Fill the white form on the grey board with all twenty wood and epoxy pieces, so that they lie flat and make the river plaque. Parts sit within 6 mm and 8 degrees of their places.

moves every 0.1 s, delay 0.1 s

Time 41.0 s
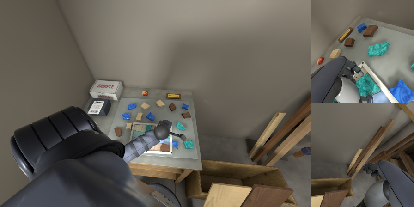C550 R638576258500600500565500576096t515488623i521606624m504606625r487607622l472604602e619566168 L517674339500600500469500405031t515485624i515422626m507457572r490459564l479461558e439633276 E540550

L475483488500496500500t500496499i500505499
L464491483500495500500t499500500i500501500
L458497480500495500500t500499500e463486476
L458500479500494500500e463482475
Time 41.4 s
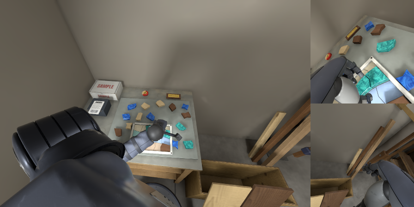C550 R638576258500600500565500576096t515488623i521606624m504606625r487607622l472604602e619566168 L505668333500600500475500403027t515483624i515425625m507456574r490459566l479461559e427629268 E540550

L465503483500495500500
L476504489500497500500
L487503494500498501500
hold
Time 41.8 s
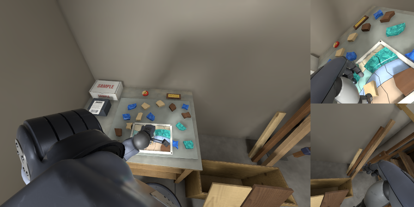C550 R638576258500600500565500576096t515488623i521606624m504606625r487607622l472604602e620566168 L492669327500600500481500402027t515482624i515424626m507456574r490459566l479461559e418623261 E540550

hold
hold
L500507501500499500500
L500513501
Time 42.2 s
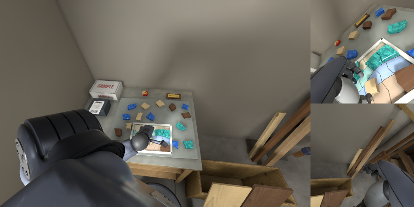C550 R638576258500600500565500576096t515488623i521606624m504606625r487607622l472604602e619566168 L491670327499600500481500402027t515482624i515424626m507456574r490459566l479461559e418623260 E540550

L500515501
L500514501t500497500i500503500
L500511500t500496499i500505499
L500508500t500498500i500503500
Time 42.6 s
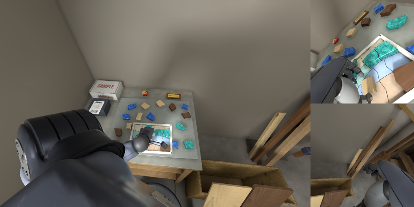C550 R638576258500600500565500576096t515488623i521606624m504606625r487607622l472604602e619566168 L491676327499600500482500402025t515481624i515426626m507456574r490459566l479461559e419624259 E540550

Lt500497500i500504500
Li500504500
Lt500497500i500505500
Lt499500500i499500500
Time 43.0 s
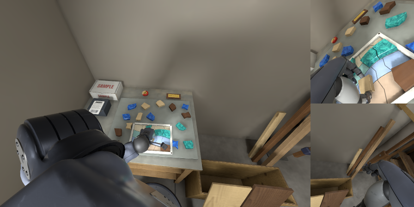C550 R638576258500600500565500576096t515488623i521606624m504606625r487607622l472604602e619566168 L492677327499600500482500402020t515478624i516430625m507456574r490459566l479461559e419624259 E540550

Lt500494499i500506499r500500499
Lt501486497i502514496m500500497r500500497l500500498
Lt502481495i503519494l501500497
L499499500m500500497r500500497
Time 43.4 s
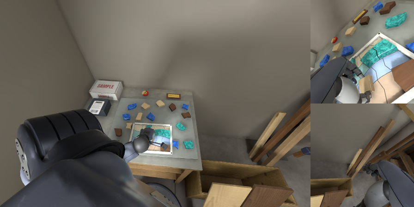C550 R638576258500600500565500576096t515488623i521606624m504606625r487607622l472604602e619566168 L491677327499600500482500402017t515477624i515432625m507456572r490459564l479461558e419624259 E540550

L500493500t501481495i502518494m500500497r500500497l501499497
L501486500i502518495m500500497
L504482503500506500500m500500497r500500497l500500498
L509483508500513500500m500500497l500500498
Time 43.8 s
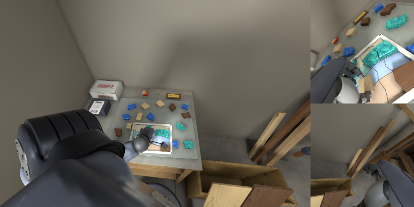C550 R638576258500600500565500576096t515488623i521606624m504606625r487607622l472604602e619566168 L492674327499600500482500402017t515476624i515433625m507456569r490459561l479460555e419624259 E540550

L517489514500523500500m500500497r500499497l500500498e484495545
L523495518499532500500
L526498522499539500500m500500497r500499498l500499498
L529499523499541499500
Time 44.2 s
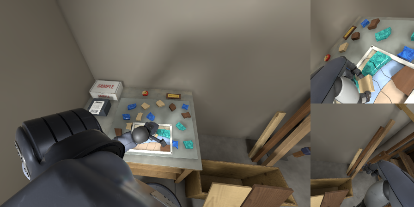C550 R638576258500600500565500576096t515488623i521606624m504606625r487607622l472604602e619566168 L498669333499600500452500412017t515476624i515432625m507456565r490459558l479460553e413622277 E540550

L530500523500542499500
L529501523500542499500m500499499r500499499l500499499
L527502523499540499500
L524503522499536499500
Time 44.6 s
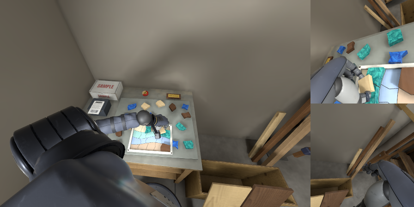C550 R638576258500600500565500576096t515488623i521606624m504606625r487607622l472604602e619566168 L512670343499600501407499464017t515476624i515432625m507456563r490458556l478459551e415609316 E540550

L518504517500527499500
L513505511500518499500
L507504504500509499500
hold
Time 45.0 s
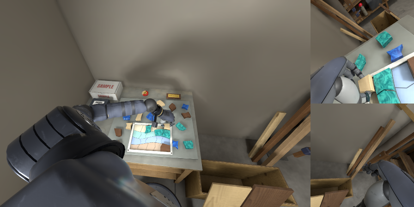C550 R638576257500600500565500576096t515488623i521606624m504606625r487607622l472604602e619566168 L520671349500600500400500499017t515476624i515432625m507455562r490458556l478458551e423606326 E540550

hold
hold
hold
L500501500500501500500
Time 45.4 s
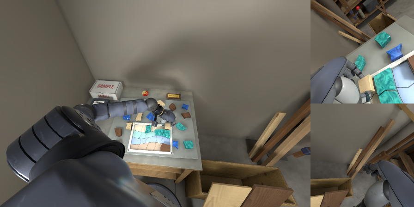C550 R638576258500600500565500576096t515488623i521606624m504606625r487607622l472604602e619566168 L520672349500600501400500500017t515476624i515432625m507455562r490458556l478458551e423606326 E540550

L499503499
L499504499
L500505499
L500505500
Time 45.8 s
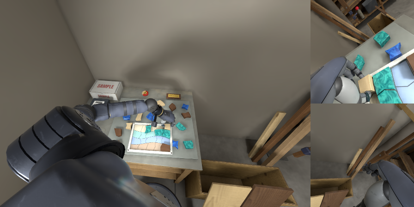C550 R638576258500600500565500576096t515488623i521606624m504606625r487607622l472604602e619566168 L520673349500600501400500501017t515476624i515432625m507455562r490458556l478458551e423606326 E540550

L500505499500501500500
L500505499
L500505500
L500505500
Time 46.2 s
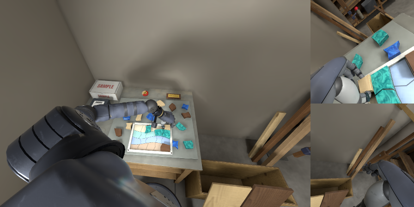C550 R638576258500600500565500576096t515488623i521606624m504606625r487607622l472604602e619566168 L520676349500600501400500502017t515476624i515432625m507455562r490458556l478458551e424607325 E540550

L500504500
hold
hold
L501500500
L501500499500501500500t501486497i502514496
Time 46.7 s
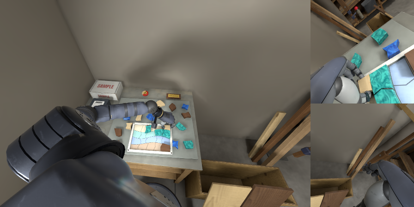C550 R638576258500600500565500576096t515488623i521606624m504606625r487607622l472604602e619566168 L520677349500600501400500502017t515476624i515432625m507455562r490458556l478458551e424608325 E540550

Lt500495499i500505499
Lt500501500i500499500
Lt500502500i500498500
Lt500502500i500498500
hold
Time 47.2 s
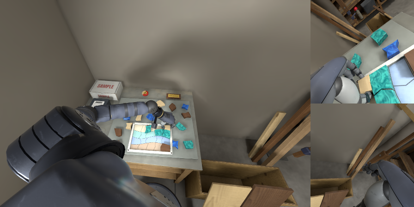C550 R638576258500600500565500576096t515488623i521606624m504606625r487607622l472604602e619566168 L520677349500600500400500503021t515479624i515430625m507455562r490458556l478458551e424608325 E540550

L500499500i500499500
L500493500
L500486499t500502500i500496500m500501503r500501502l500501502
L502482493500501500500m500501506r500501504l500501503
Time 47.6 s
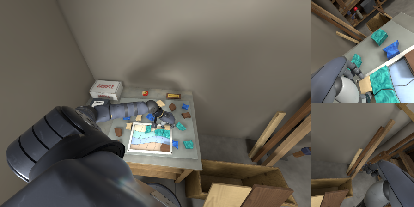C550 R638576258500600500565500576096t515488623i521606624m504606625r487607622l472604602e619566168 L520675349500600501400500503022t515479624i515429625m507455563r490458556l478458551e423606325 E540550

L506482484500502500500m500500507l501503504
L511487471500504500500m500500506r500501506l501501505
L514494460500506500500i500499500m499500505
L516499456500506500500m499500504r500501504l500500503
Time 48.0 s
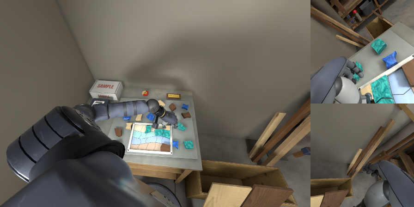C550 R638576258500600500565500576096t515488623i521606624m504606625r487607622l472604602e619566168 L523668342500600501400500506025t515481624i515426625m507456570r490459561l479461555e423606325 E540550

L516502457499505501500
L513503467499504500500r500500502l500500502
L508504478500503500500
L504502489500502500500
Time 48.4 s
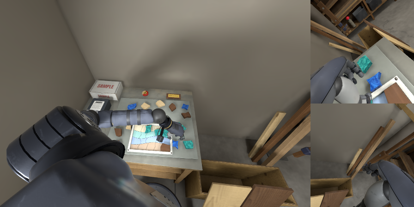C550 R638576258500600500565500576096t515488623i521606624m504606625r487607622l472604602e619566168 L529669324500600500401500514026t515481624i515424625m506456574r491460566l478461559e427613321 E540550

hold
hold
hold
L499506500
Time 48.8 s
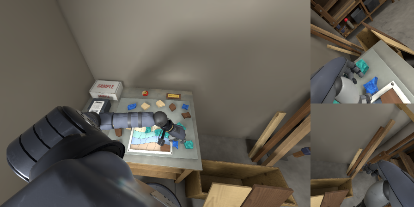C550 R638576258500600500565500576096t515488623i521606624m504606625r487607622l472604602e619566168 L530669322500600500401500516026t515481624i515424625m506456574r490460566l478461559e428613321 E540550

L499512500
L499515500
L500514501t500497500i500504500
L500511500i500503500
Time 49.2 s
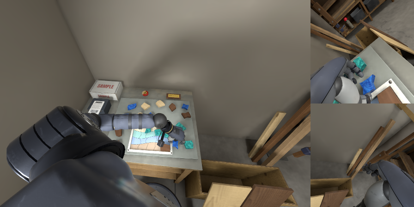C550 R638576258500600500565500576096t515488623i521606624m504606625r487607622l472604602e619566168 L529674322500600500401500516026t515481624i515424625m506456574r490460566l478461559e428614320 E540550

L500507500t501492499i501508499m500500498r500500498l501500498
L500503500t500497500i500504500m500500501r499500500l501500500
Lt500497501i500503501
L500501500t500498501i500502501r500500501
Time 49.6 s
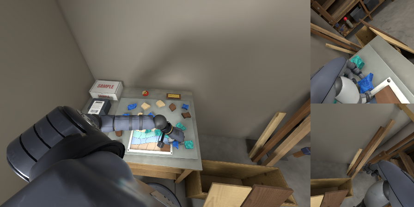C550 R638576258500600500565500576096t515488623i521606624m504606625r487607622l472604602e619566168 L530677322500600500401500515018t515477624i515430625m506457574r490460566l479461559e429615319 E540550

Lt500497500i500505500
Lt500495500i500507500
Lt500496499i500504499
Lt501488497i501510497m500500498r500500498l500500499
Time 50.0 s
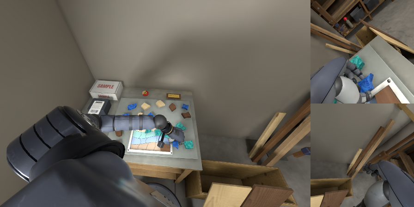C550 R638576258500600500565500576096t515488623i521606624m504606625r487607622l472604602e619566168 L530677322500600500401500515017t515476625i515433626m506456574r490460566l479461559e429615319 E540550

Lt501481495i502517494m500500497r500500497l500500497
Lt502478494i503519494m500500497r500500497
L500501500m500500497r500500497l501500497
L500495500m500500497r500500497e498501498
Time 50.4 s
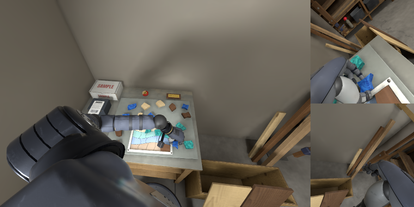C550 R638576258500600500565500576096t515488623i521606624m504606625r487607622l472604602e619566168 L530677322500600500401500515015t515475624i516434625m506456571r490460563l479461557e429615319 E540550

L499487500500499500500t501479494m500500497r500500497l501499498
L494482501500493499500i502519494m500500497r500500497l500500498
L486483502500486500500
L476489502500475500500t502479494m500500497r500499497l500500498
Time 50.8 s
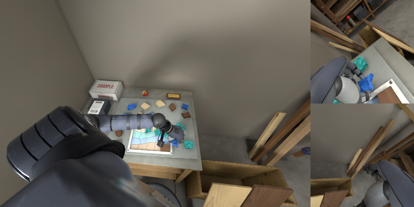C550 R638576258500600500565500576096t515488623i521606624m504606625r487607622l472604602e619566168 L527670322500600500400500505015t515475624i515434625m506456567r491460559l479460554e424614317 E540550

L468494503500466500500
L462498504500460500500m500500497l500499498e469508447
L459499505500456500500m500499498r499499499
L458500505500455501500
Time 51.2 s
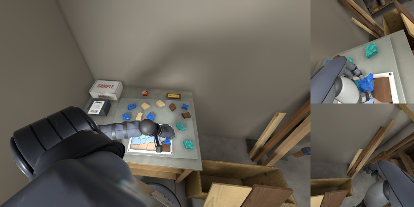C550 R638576257500600500565500576096t515488623i521606624m504606625r487607622l472604602e619566168 L514669324500600499409500458015t515475624i515434625m506456564r491459557l479460552e414615304 E540550

L458500505501455501500
L458501505501455501500m500500499r500498499l500499500
L458502505500455501500
L460503505500457501500
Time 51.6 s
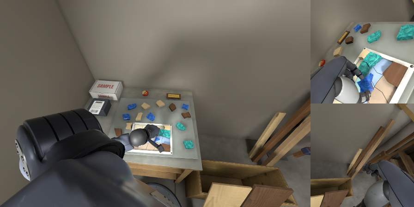C550 R638576258500600500565500576096t515488623i521606624m504606625r487607622l472604602e619566168 L493669327501600500463500407015t515475624i515434625m506455563r490457556l478458551e411620268 E540550

L464505504500461501500e523507454
L472507503500470501500e519505470
L482507502500480501500e511503487
L492505501500490501500e504502497
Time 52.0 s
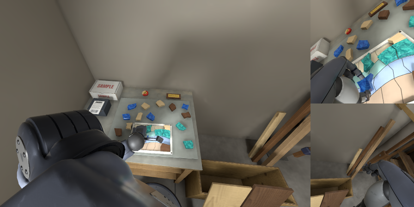C550 R638576258500600500565500576096t515488623i521606624m504606625r487607622l472604602e619566168 L481671328500600500507500400015t515475624i515434625m506455563r490457556l478458551e418622254 E540550

hold
hold
L500500500
hold
L500501501500499500500
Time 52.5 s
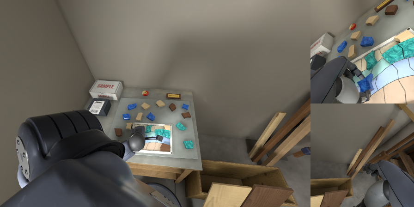C550 R638576258500600500565500576096t515488623i521606624m504606625r487607622l472604602e619566168 L480671328500600500510500401015t515475624i515434625m506455563r490457556l478458551e418622254 E540550

L500503501500498500500
L500504501
L500504500
L500505500
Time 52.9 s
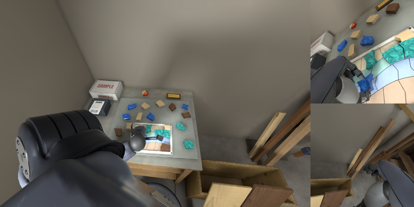C550 R638576258500600500565500576096t515488623i521606624m504606625r487607622l472604602e619566168 L480673329500600500512500401015t515475624i515434625m506455563r490457556l478458551e419623254 E540550

L500506499
L500505500
L499505500
L499505500500501500500
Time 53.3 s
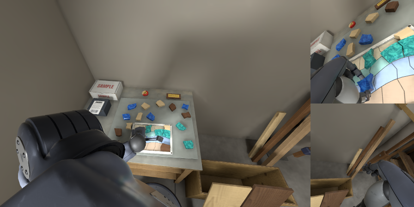C550 R638576258500600500565500576096t515488623i521606624m504606625r487607622l472604602e619566168 L480675329500600500512500401015t515475624i515434625m506455563r490457556l478458551e420623253 E540550

L500506500
L500505500500501500500
L500502500500501500500
L500500500500500500500
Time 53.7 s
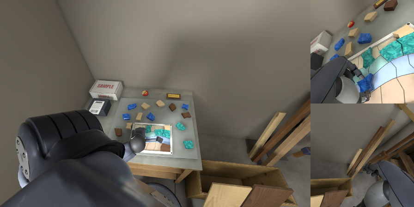C550 R638576258500600500565500576096t515488623i521606624m504606625r487607622l472604602e619566168 L480677329500600500510500401015t515475624i515434625m506455563r490457556l478458551e419622254 E540550

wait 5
Lt502485496i502514496
Lt501496499i501504499
Lt500501500i500499500
Lt500502500i500498500
Lt500503500i500497500
Lt500503500i500497500
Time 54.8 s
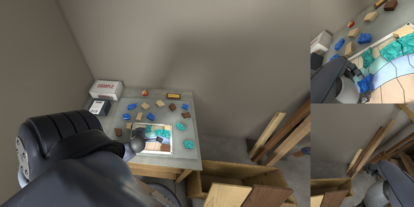C550 R638576258500600500565500576096t515488623i521606624m504606625r487607622l472604602e619566168 L480677329500600500511500401018t514477624i515432625m506455563r490457556l478458551e419623254 E540550

Lt500502500i500497500m500500501
Lt501500500m500501505r500501502l500500503
L500498500m500501506r500502506l500501504
L500492500m500500506r500501504l501502506
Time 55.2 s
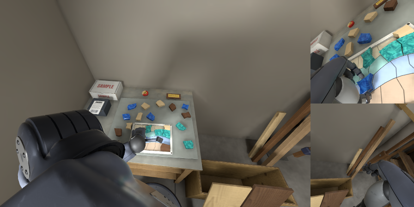C550 R638576258500600500565500576096t515488623i521606624m504606625r487607622l472604602e619566168 L480677329500600500511500401022t515479624i515428625m506456566r490458557l478458553e419623253 E540550

L499485502t500505500i500495500m500500506r500503504
L496482509500499500500m500500505r500502504l500500502
L492482519500498500500l500500502
L487488533500497500500m500500502
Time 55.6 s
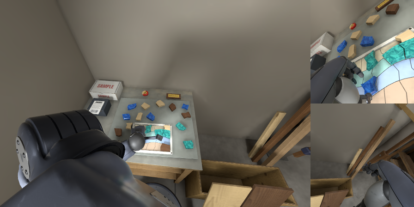C550 R638576258500600500565500576096t515488623i521606624m504606625r487607622l472604602e619566168 L479670331500600500512500401028t515483624i515423625m506456573r490461563l478460558e419623256 E540550

L483494546500495500500r500499501e500506533
L480498553500494500500r500499501e500506538
L478499555500494500500r500499501l501501501e502504538
L478499556500494500500r500500501e504503538
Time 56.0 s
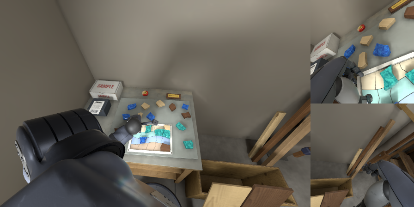C550 R638576257500600500565500576096t515488623i521606624m504606625r487607622l472604602e619565168 L472668351500600500519500402029t515484624i515423625m506457574r490460565l478460559e419625271 E540550

L478499556500494500500e505501539
L478500556501494500500e506500539
L478500555501494500500e507498538
L479501552500494500500e508496537
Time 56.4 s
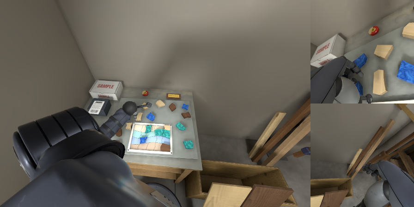C550 R638576258500600500565500576096t515488623i521606624m504606625r487607622l472604602e619566168 L464668373500600500527499404029t515484624i515423625m506457574r490460566l479461560e421626284 E540550

L481502547500495500500
L486503535501496500500
L491503522501497500500
L496502509
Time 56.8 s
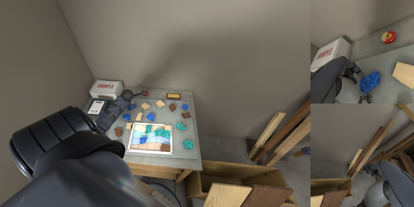C550 R638576257500600500565500576096t515488623i521606624m504606625r487607622l472604602e619566168 L456669392501600499534499406029t515484624i515423625m506457574r490460566l479461560e425624298 E540550

L499500502
hold
hold
L501507500
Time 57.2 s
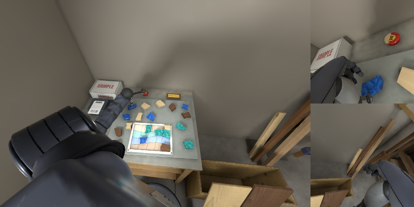C550 R638576258500600500565500576096t515488623i521606624m504606625r487607622l472604602e619566168 L455669395500600500535500406029t515484624i515423625m506457574r490460566l479461560e426624300 E540550

L501514500
L501516499
L500514499t500496500i500504500
L500511500t500495500i500505500l500500499
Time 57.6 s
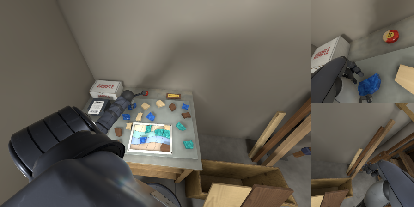C550 R638576258500600500565500576096t515488623i521606624m504606625r487607622l472604602e619566168 L455675395500600500535499406029t515484624i515423625m506457574r490460566l479461560e427625299 E540550

L500507500t500497500i500503500
L500503500t500496500i500506500
L500501500
Lt500496500i500506500
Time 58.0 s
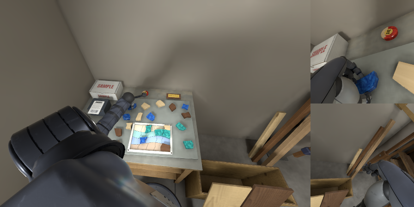C550 R638576258500600500565500576096t515488623i521606624m504606625r487607622l472604602e619566168 L455677395500600500535500406021t515479624i515429626m506457574r490460566l479461559e428625299 E540550

Lt500498500i500504499
Lt500491498i501511497m500500498r500499498l500499499
Lt501483496i502518495m500500497r500500497l500500497
Lt502480495i503519494m500500497r500500497l501500497
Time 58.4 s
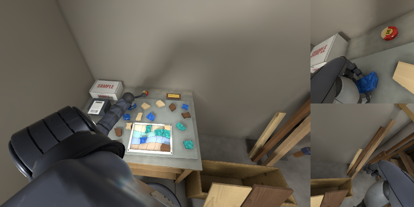C550 R638576258500600500565500576096t515488623i521606624m504606625r487607622l472604602e619566168 L455677395500600500535500406019t515478624i515432625m506456573r490460565l479461558e428625299 E540550

L500499500t502480495i503520494m500500497r500500497l501500497
L500493500m500500497r500500497
L500486499m500500497r500500497l500500498
L502482496500506501500t501480495m500500497r500500497l500500498
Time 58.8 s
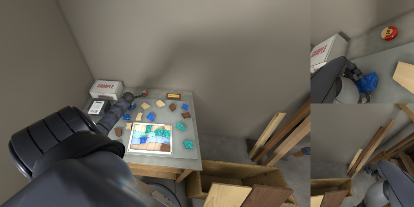C550 R638576258500600500565500576096t515488623i521606624m504606625r487607622l472604602e619566168 L455676395500600500535500406018t515477624i515432625m506456569r491460561l479461555e427625299 E540550

L505483491500513501500
L510488484500524500500m500500497r500499498l500499498
L513493478500533499500e461480491
L515497473500539499500m500500497r499499498e456472494
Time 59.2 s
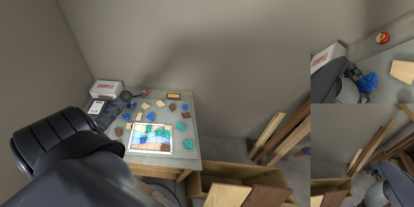C550 R638576258500600500565500576096t515488623i521606624m504606625r487607622l472604602e619566168 L457670391499600500516500401018t515477624i515432625m506456566r491460558l479460553e420622297 E540550

L516499472500542500500e457466501
L517501471500543500500m500499498r499499499l500499499
L518500471499543499500
L518500471499542499500
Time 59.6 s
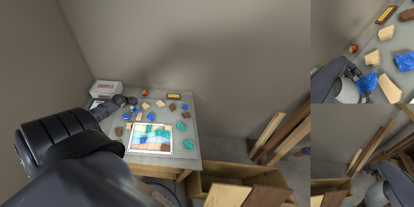C550 R638576258500600500565500576096t515488623i521606624m504606625r487607622l472604602e620566168 L465669378499600500450500414018t515477624i515432625m506456563r490459557l478459551e399603300 E540550

L518500472500542499500r500498499
L517500472500543499500e492455538
L515500472499543500500e501471530
L516500473499542500500e507493518
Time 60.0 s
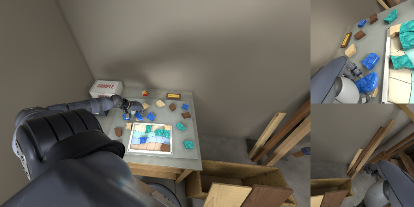C550 R638576258500600500565500576096t515488623i521606624m504606625r487607622l472604602e619565168 L473669365499600500408499461018t515477624i515432625m506455563r490457556l478459551e395586314 E540550

L517499472499542499500
L518499471499543499500
L517499472500543499500
L518500472500543499500
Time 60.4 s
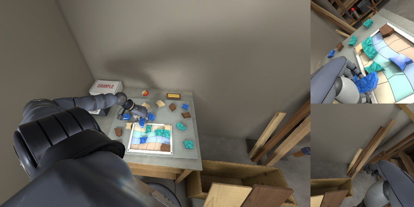C550 R638576258500600500565500576096t515488623i521606624m504606625r487607622l472604602e619566168 L479669354499600500401499515018t515477624i515432625m506455563r490457556l478459551e399589317 E540550

L518500472499543500500
L517500472499543500500
L517500472500542500500
L516502473500540500500
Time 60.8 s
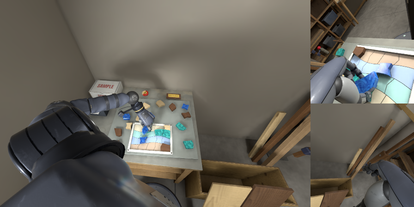C550 R638576257500600500565500576096t515488623i521606624m504606625r487607622l472604602e619566168 L487669340500600500436500577018t515477624i515432625m506455563r490457556l478459551e412599323 E540550

L515503476500536501500
L512505482500528501500
L508506488500518500500
L503504494499509500500
